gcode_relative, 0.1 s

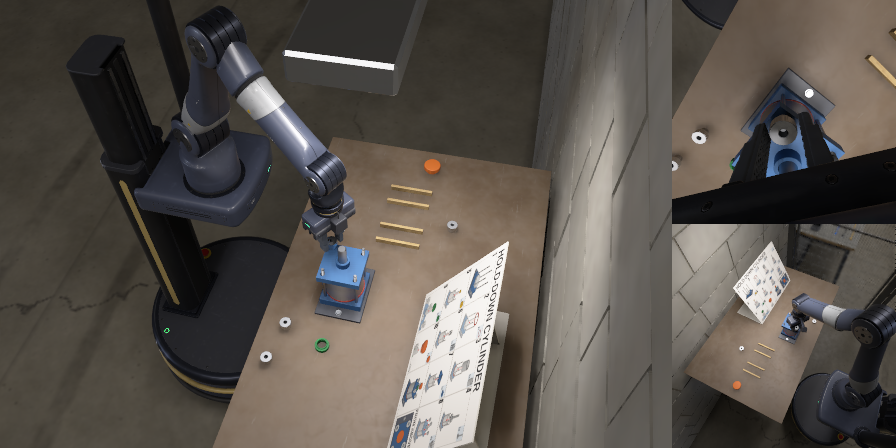R 442 -192 145, 1 1 -100, 57 82 1, 32. Base. Camera 755 -1036 1345, -21 58 -78, 96 27 -5

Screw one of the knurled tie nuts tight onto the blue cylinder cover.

G91 G1 X-0.1 Y1.1 Z-0.3 A-0.2 B-0.3 C11.2 S31.8
